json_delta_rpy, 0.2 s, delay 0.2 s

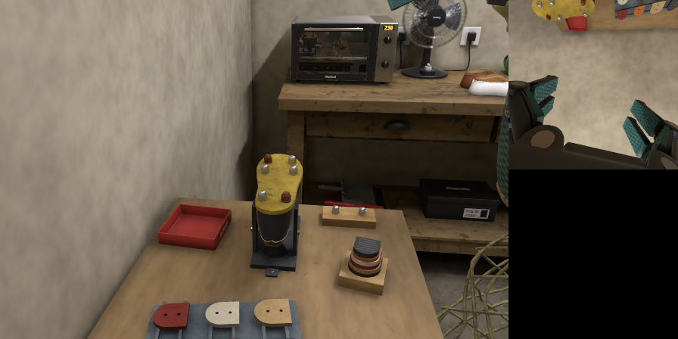R 497 287 516, 90 -7 -43, 18 96 20, 112. Camera 547 927 535, 18 -89 -41, -98 -19 -2

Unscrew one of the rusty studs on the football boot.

{"arm": {"position": {"x": 18.9, "y": -7.5, "z": -23.9}, "rotation": {"roll": 0.1, "pitch": 5.4, "yaw": 2.1}}}
